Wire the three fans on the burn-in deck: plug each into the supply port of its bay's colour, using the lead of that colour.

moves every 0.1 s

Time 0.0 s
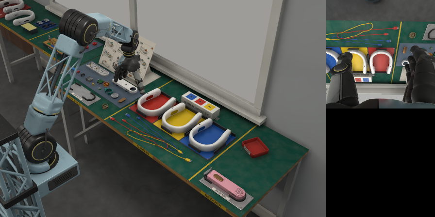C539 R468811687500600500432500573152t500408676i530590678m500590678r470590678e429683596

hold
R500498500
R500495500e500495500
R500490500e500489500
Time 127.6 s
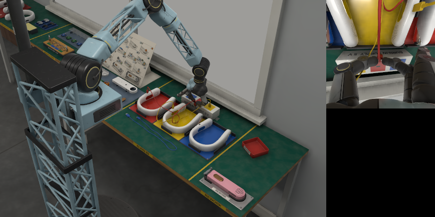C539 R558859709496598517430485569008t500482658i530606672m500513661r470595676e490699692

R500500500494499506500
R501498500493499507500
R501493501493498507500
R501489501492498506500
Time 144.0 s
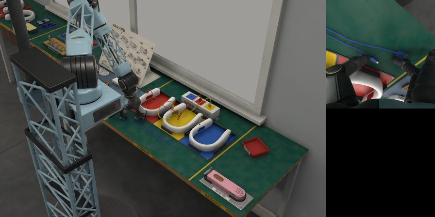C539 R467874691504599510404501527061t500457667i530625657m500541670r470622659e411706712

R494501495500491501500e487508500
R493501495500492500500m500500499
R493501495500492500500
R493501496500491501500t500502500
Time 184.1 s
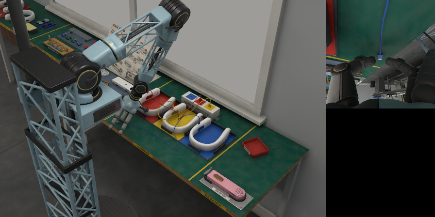C539 R455870683461592506471494405024t500475658i530623659m500523660r470625657e521699664

R498505500500499500500
R498505500
R498505501
R498504501
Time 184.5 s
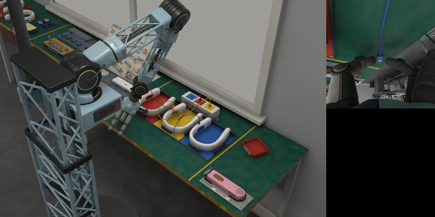C539 R454873683461592505471493404024t500475658i530623659m500523660r470625657e521702665

R498504500500499500500
R498505500
R499505500
R500505500
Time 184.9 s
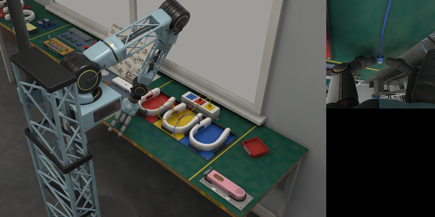C539 R453875683461592505472493404024t500475658i530623659m500523660r470625657e521704666

R500504500
R500504500
R500503500
R500503500
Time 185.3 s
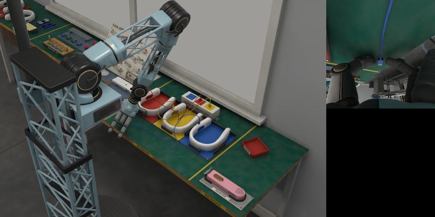C539 R453877683461592505472493404024t500475658i530623659m500523660r470625657e522706666

R500503500
R500500500
hold
hold
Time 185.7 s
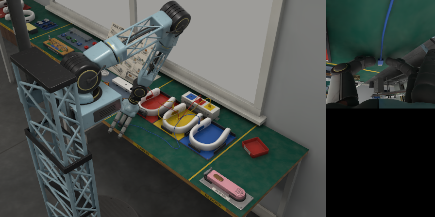C539 R453877683461592505472494404024t500475657i530623659m500523660r470625657e522706666

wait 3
Rt500501501i500502498m500498500
Rt500504501m500495500
R499500500m500495500
Rt500504500i500502498m500495500
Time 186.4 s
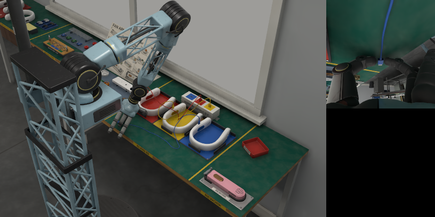C539 R453877683461592505472494404017t500478658i530622659m500518660r470625657e522706666

Rt500504500m500495500
Rt500504500m500495500
Rt500504500m500495500
Rt500504500m500495500
Rt500500499m500499499
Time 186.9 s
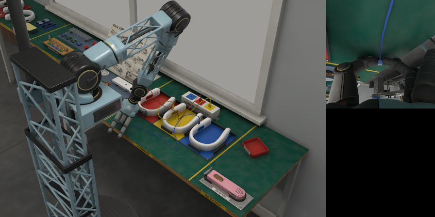C539 R453876683461592505472494404009t500482659i530622660m500514661r470625657e522706666

Rt500501498i500501499m500496497r500496503
R499501500t500502498i500496503m500495497r500493506
Ri500495504r500493506
Rt500502499m500497499r500492506
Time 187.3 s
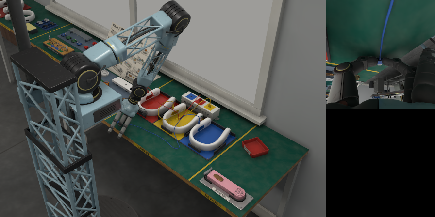C539 R453877683461592505472493404009t500481658i530615666m500513660r470618662e522706666

Rt500503499m500495498r500493505
R500500500t500505498i500501499m500493497r500492505
R500499500i500499500r500492505
Ri500499501m500491496r500492505
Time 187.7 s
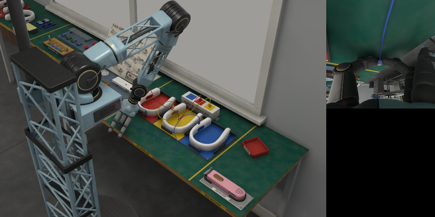C539 R453876683461592505472493404008t500482658i530610669m500513660r470609669e522706666

R500498500t500506497i500499501r500492505
Rm500490495r500492505
Ri500499500r500492504
Rr500493503
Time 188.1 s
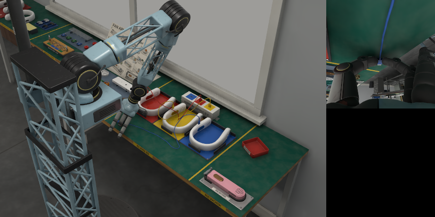C539 R453876683461592505472493404008t500481658i530608670m500513660r470599674e521705666

Ri500498501m500489494r500495502
Rt500507496i500494503
Ri500493504r500498501
R500499500t500508496m500487493
R500496500t500509495i500495503m500486492
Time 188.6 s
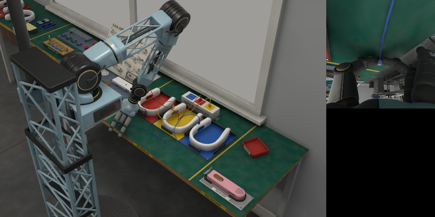C539 R453876683461592505472493404008t500481658i530602673m500513660r470595676e521705666

R500492499i500496502m500485491
R500490499t500510495m500484491
R500489500
R500483500t500511494i500498500
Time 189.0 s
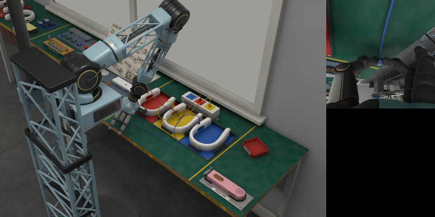C539 R453872683461592505472494404008t500481659i530598675m500513661r470595676e520701666

R500474500m500483490
R502463500499501500500i500498501
R505457502498503500500i500498501m500482489
R511457504495507500500t500512493m500481488
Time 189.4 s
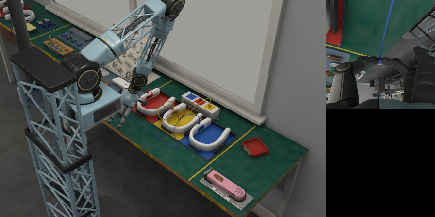C539 R454857683461592505470493405008t500482659i530596676m500513661r470595676e513683665

R518460506493511501500t500513492m500480487e453446512
R524467510491515501500e450456515
R531475512488518500500e448468521
R534482513487520499500e451480524
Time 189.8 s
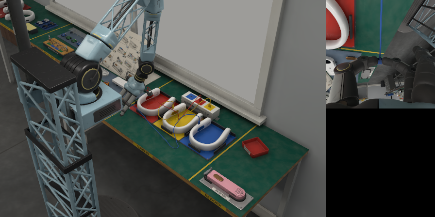C539 R464842687461592502450481415008t500482659i530594676m500513661r470595676e493664671

R535487514487521498500e458490523
R536491514487521498500
R537494514487521498500
R536496514487521498500
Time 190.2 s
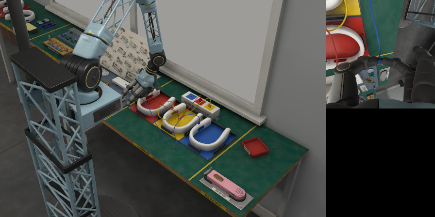C539 R479837693463593497426468440008t500482659i530594676m500513661r470595676e478662680

R536497513487521497500
R536498513487521496500
R535499513488521496500
R535499513488521496500
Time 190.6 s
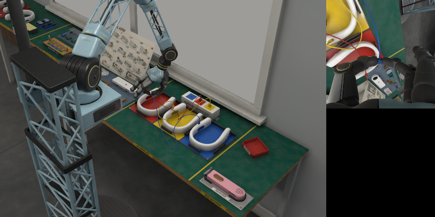C539 R495836698464593491411463474008t500482659i530594676m500513661r470595676e471668689

R536500513488522496500
R536501513488522496500e497522514
R535502513488521495500e499524513
R535502513489521495500
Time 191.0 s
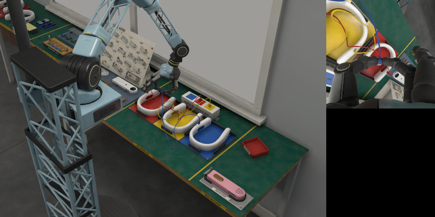C539 R512836705466593485406468515008t500482659i530594676m500513661r470595676e469681696

R535503513489521494500
R536505513489521494500
R536507513489521494500
R536510513489521494500
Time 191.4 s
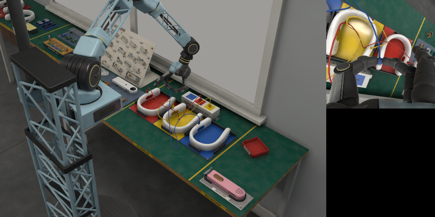C539 R526838710467592480413479545008t500482659i530594676m500513661r470595676e470692700

R535514513489521493500
R530522511491518494500
R521531508494513496500
R512532504497508497500
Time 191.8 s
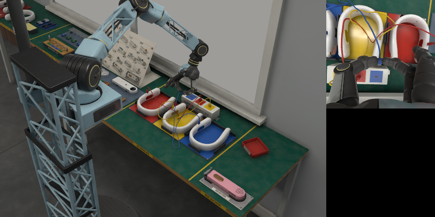C539 R539847714468592476427493568008t500482659i530594676m500513661r470595676e475710703

R505525501499503498500
R501514500e505508499
R500506499
R500501500
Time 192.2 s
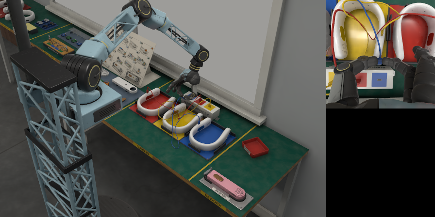C539 R540854715469592475429495570008t500482659i530594676m500513661r470595676e478716703

hold
hold
hold
hold
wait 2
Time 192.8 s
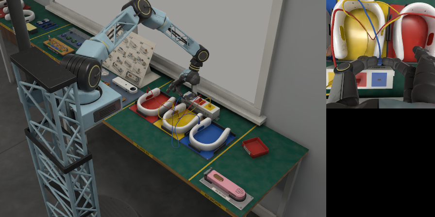C539 R540854715469592476429495570008t500482659i530594676m500513661r470595676e477716703

R503505507t500512493m500481488
R506510513t500511493m500482489
R505514510t500510494m500483490
R502513504m500484490
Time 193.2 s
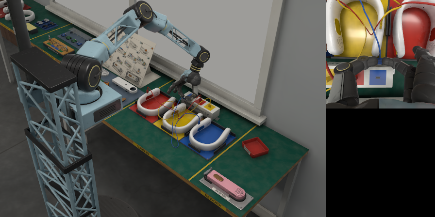C539 R542859718469592475429495570008t500482659i530594676m500513661r470595676e479721703

R503507503m500485491
R505502504501500499500t500509495
R505500504503500497500
R503499503505501496500m500486492
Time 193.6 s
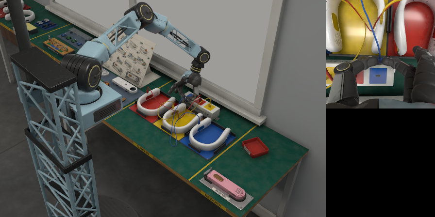C539 R543860720472593478429495570008t500481659i530594676m500513661r470595676e480723703

R502499502506501494500
R502500501507500493500
R501499501507500493500
R500499501507501493500
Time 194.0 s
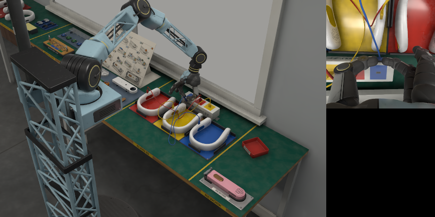C539 R544860721481597487429495570008t500481659i530594676m500513661r470595676e477716704

R500499501508501492500
R501499501508500492500
R501499501507500493500
R501500501507500493500
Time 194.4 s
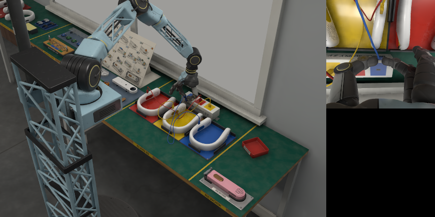C539 R545860722491600499429495570008t500481659i530594676m500513661r470595676e474708703

R501500501507501493500e502481495
R501499501507501493500
R501499501506500494500
R500500500505500495500
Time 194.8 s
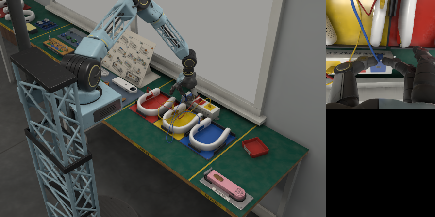C539 R546860722502600509429495570005t500483658i530594676m500511659r470595676e476699700

R500500501504500496500
hold
Rt500506498m500493498
Rt500499502i500530480m500503504r500530481
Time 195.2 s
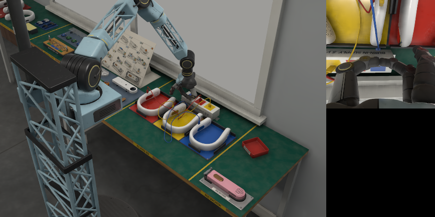C539 R546860722504599511429495570000t500487656i530595676m500505657r470596676e476698700

Rt500502502m500502504
Rt500504501m500501502
Rt500502500i500509493m500504501
R499500499501500499500t500497499i500502499m500507500
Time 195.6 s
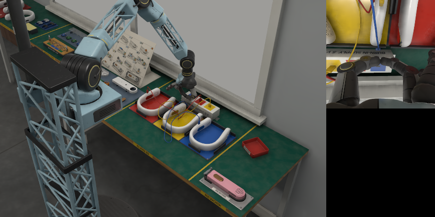C539 R546860722504599511429495570000t500487659i530624657m500509660r470624658e476698700

R498501498502500498500t500493500i500501500m500509500
R498502497503500498500t500491500m500510500
R498502496504500497500t500493500
R496503496505500496500
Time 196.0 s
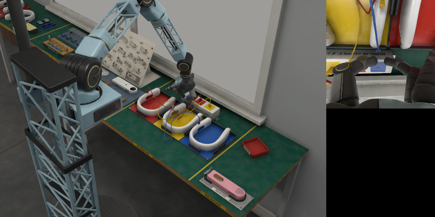C539 R545861721508598516429495570017t500479658i530625657m500519660r470624657e480694697

R496502496505501496500
R496502497505501496500e525488481
R497503497505500496500e522491483
R497504496505500497500
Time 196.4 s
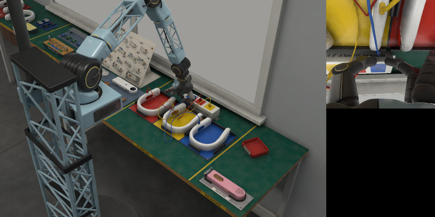C539 R543862720514596522429494570019t500478658i530625657m500520660r470624657e489689690

R496507496504500497500e499504502
R499508498504500496500e486511513
R502508501504500496500e480515518
R504508502504501496500e480517518
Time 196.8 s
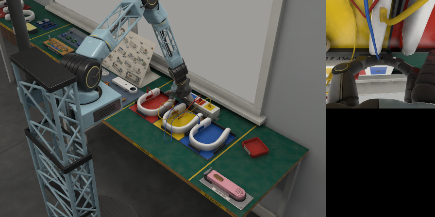C539 R543866719519594528429494570019t500478658i530625657m500520660r470624657e486693693

R503508501503501497500
R502506501503500497500
hold
hold
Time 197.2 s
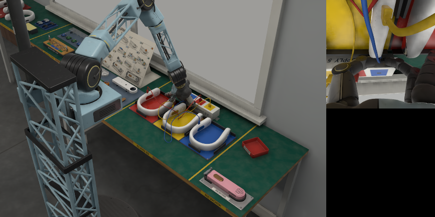C539 R544868720522593531429493570019t500478658i530625657m500520660r470624657e481698698

hold
hold
hold
hold
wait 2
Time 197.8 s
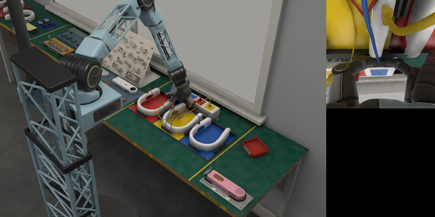C539 R544868720522593531429493570019t500478658i530625657m500520660r470624657e480698698

hold
R501500500
R502501500
R502502499
R502503499
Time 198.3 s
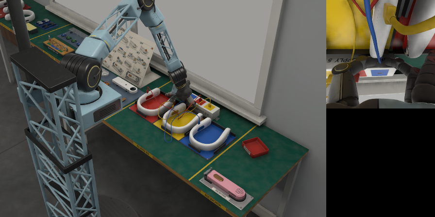C539 R545868720522593531429493570019t500478658i530625657m500520660r470624657e481699698

R502504500
R501504501
R501504501
R501503501
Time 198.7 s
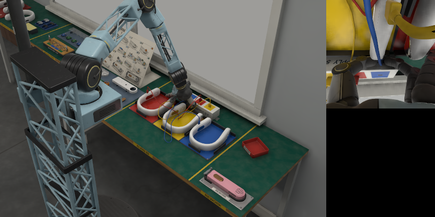C539 R545870720522593531429493570019t500478658i530625657m500520660r470624657e482701698

R501503501
R500500500
hold
Rt500499501
hold
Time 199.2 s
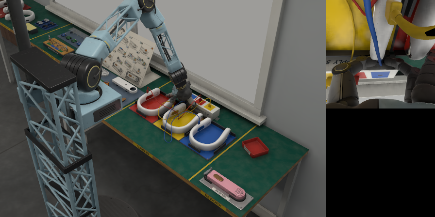C539 R545870720522593531429494570019t500478658i530625657m500520660r470624657e482701698

hold
Rt500499501
R500500500499500501500t500503501m500497500
R500500501496500501500t500505500m500495500
R501501501495500501500m500495500
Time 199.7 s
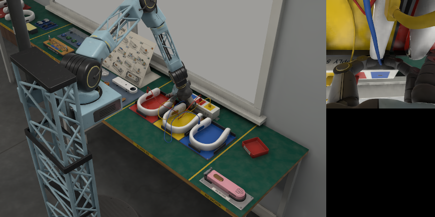C539 R545870720521594527429495570013t500481658i530625657m500517660r470624657e483700697

R500501501496500501500t500504500m500495500
Rt500499500m500499499
Rt500500499i500498501m500496498r500498501
Rt500501498i500494505m500495497r500494505
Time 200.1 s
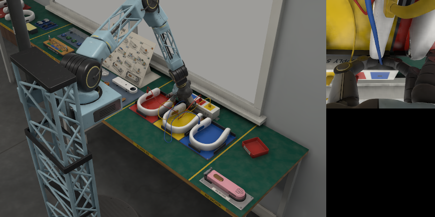C539 R545870720521595525429497571011t500481658i530623659m500515660r470623659e486698695

Rt500502499i500493506m500496499r500493506
Ri500492506m500498499r500492506
Ri500493505r500493505
Ri500496503r500496503
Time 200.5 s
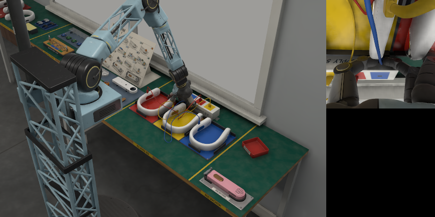C539 R545870720521595525429497571011t500482658i530614665m500515660r470614666e486698695

Rt500501499i500496503r500496503
hold
Rt500502499m500495498
R500499499i500496502r500498501
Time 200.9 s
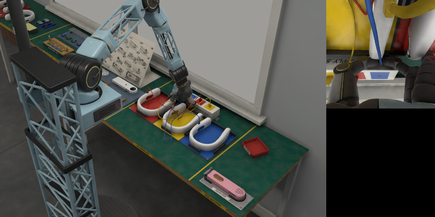C539 R545870720520595525429497571010t500481657i530612667m500515659r470611668e487698694

R499496498t500503499r500498501
R498494498i500497502r500498501
R498491498t500504499i500496502r500496502
R497488497499500501500i500494504r500494503
